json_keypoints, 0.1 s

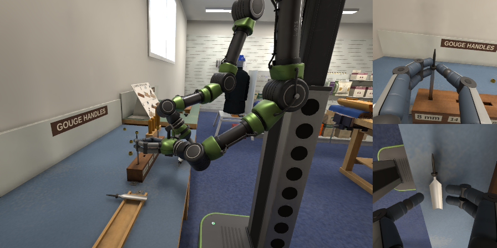R 357 41 811, -4 0 -100, 100 -2 -4, 38, tips 0 -28 129, 12 27 130, -12 27 130. L 502 199 926, 100 2 3, 2 -100 0, 5, tips 0 11 145, 12 -12 146, -12 -12 146. Base. Camera 272 802 1185, 8 -96 -28, -99 -10 4
{"right": {"points": [361.5, 41.3, 930.7, 328.0, 41.9, 811.9, 385.7, 40.8, 809.7], "thumb": [0.0, -28.2, 129.1], "index": [11.5, 26.6, 130.4], "middle": [-11.5, 26.6, 130.4]}, "left": {"points": [382.5, 195.9, 921.8, 502.7, 186.0, 925.7, 502.1, 211.2, 925.7], "thumb": [0.0, 10.5, 145.4], "index": [11.5, -11.7, 146.5], "middle": [-11.5, -12.0, 146.4]}, "base": [0.0, 0.0, 0.000]}

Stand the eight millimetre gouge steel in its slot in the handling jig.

{"right": {"points": [361.5, 41.4, 930.7, 328.1, 41.9, 811.9, 385.6, 40.8, 809.7], "thumb": [0.0, -28.2, 129.0], "index": [11.5, 27.1, 130.2], "middle": [-11.5, 27.1, 130.2]}, "left": {"points": [381.9, 196.5, 914.1, 502.0, 189.2, 917.8, 501.6, 209.2, 917.8], "thumb": [0.0, 2.3, 141.8], "index": [11.5, -4.9, 144.0], "middle": [-11.5, -4.4, 143.5]}, "base": [0.0, -0.2, 0.000]}
